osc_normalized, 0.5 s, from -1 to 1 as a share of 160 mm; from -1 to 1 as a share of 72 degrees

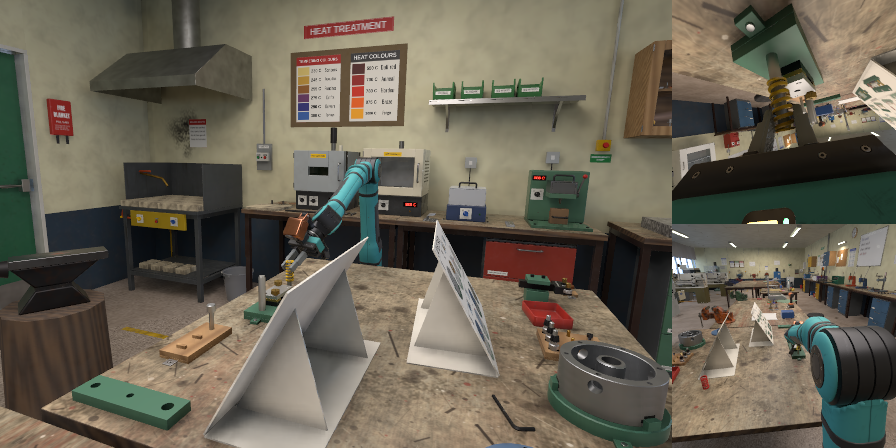R 886 158 108, 82 -6 -57, 8 100 0, 26. Base. Camera 1774 945 445, -81 -56 -17, -57 82 2

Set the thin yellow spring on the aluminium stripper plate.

[0.003, -0.004, -0.156, 0.000, 0.000, 0.000, 1.00, 0.000, 0.000, 0.000]
